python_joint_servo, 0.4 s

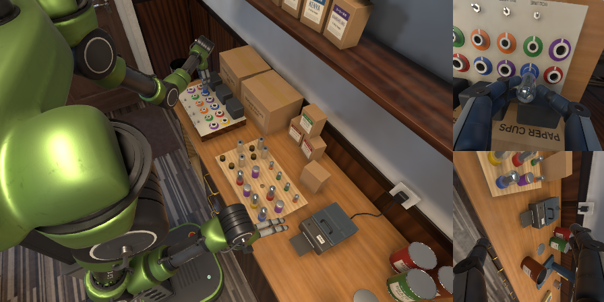R joints 6 -29 141 0 -109 0, 362 -248 207, 68 -7 -73, 73 -8 68, 126, tips 0 -75 146, 12 74 147, -12 74 147. L joints 38 30 68 -30 -76 -124, 521 629 146, 1 -6 -100, -4 100 -6, 24, tips 0 20 144, 12 -19 146, -12 -22 147. Torso joints 781. Base. Camera 160 -416 996, 25 53 -81, 90 -44 -2
right.servo_j([0.096, -0.512, 2.460, 0.001, -1.898, 0.007])
right.gripper.move(0.126)
right.move_thumb(0.000, -0.075, 0.146)
right.move_index(0.012, 0.074, 0.147)
right.move_middle(-0.012, 0.074, 0.147)
left.servo_j([0.672, 0.520, 1.184, -0.515, -1.322, -2.172])
left.gripper.move(0.024)
left.move_thumb(0.000, 0.020, 0.144)
left.move_index(0.012, -0.019, 0.146)
left.move_middle(-0.012, -0.022, 0.147)
torso.move(0.781)
base.move(0.000, 0.000, 0.000)

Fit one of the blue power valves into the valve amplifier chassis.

right.servo_j([0.099, -0.512, 2.460, 0.001, -1.898, 0.005])
left.servo_j([0.646, 0.492, 1.340, -0.537, -1.461, -2.164])
left.gripper.move(0.053)
left.move_thumb(0.000, 0.035, 0.145)
left.move_index(0.012, -0.035, 0.146)
left.move_middle(-0.012, -0.035, 0.147)
